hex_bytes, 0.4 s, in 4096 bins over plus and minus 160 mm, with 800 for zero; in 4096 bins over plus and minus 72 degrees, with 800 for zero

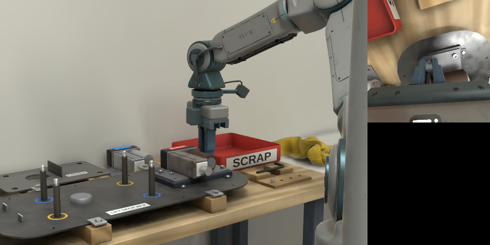R 51 327 1307, 0 100 0, 46 0 -89, 13. Camera 1192, 0 19 98, 100 0 0

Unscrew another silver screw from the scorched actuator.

7FE7FB7FD8057FFC3DFFF
